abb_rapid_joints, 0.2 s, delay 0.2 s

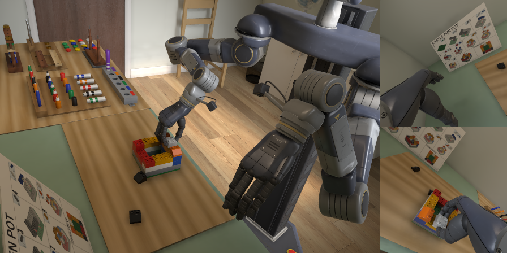R joints 70 73 -104 131 32 -83 79, 396 -225 96, 0 0 -100, 97 -25 0, 26, tips 15 25 124, 24 66 126, 6 66 125, -10 43 56, -22 41 51. L joints 20 66 -28 96 27 -116 22, 547 187 288, 0 0 -100, -100 0 0, 96, tips 15 12 123, 21 -106 124, 4 -106 125, -13 -107 122, -28 -104 102. Torso joints 515. Base. Camera 962 393 718, -61 -57 -55, -74 66 12
T_ROB_R: MoveAbsJ [70.0,72.7,-104.1,131.1,31.5,-83.3,79.2], vmax, fine, tool0;
T_ROB_R: g_MoveTo 26.0;
T_ROB_R: Set_thumb [15.0,25.0,124.2];
T_ROB_R: Set_index [23.9,65.8,125.7];
T_ROB_R: Set_middle [6.5,66.4,125.2];
T_ROB_R: Set_ring [-9.9,42.9,55.8];
T_ROB_R: Set_little [-21.6,41.5,50.8];
T_ROB_L: MoveAbsJ [20.1,65.7,-27.6,96.1,27.2,-115.5,22.2], vmax, fine, tool0;
T_ROB_L: g_MoveTo 96.0;
T_ROB_L: Set_thumb [15.0,12.0,123.1];
T_ROB_L: Set_index [21.1,-105.7,124.2];
T_ROB_L: Set_middle [4.0,-106.2,125.3];
T_ROB_L: Set_ring [-12.6,-106.9,121.5];
T_ROB_L: Set_little [-28.2,-104.4,102.2];
Set_torso [514.7];
Set_base [0.0,0.0,0.0];

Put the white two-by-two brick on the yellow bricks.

T_ROB_R: MoveAbsJ [70.4,73.0,-104.6,130.9,31.5,-82.6,79.3], vmax, fine, tool0;
T_ROB_R: g_MoveTo 11.2;
T_ROB_R: Set_thumb [18.1,46.0,118.2];
T_ROB_R: Set_index [22.8,55.8,122.6];
T_ROB_R: Set_middle [5.4,57.3,122.1];
T_ROB_R: Set_ring [-10.0,43.2,55.6];
T_ROB_R: Set_little [-21.0,40.6,51.5];
T_ROB_L: MoveAbsJ [20.1,65.7,-27.6,96.0,27.2,-115.5,22.2], vmax, fine, tool0;
Set_base [0.0,-0.1,0.0];
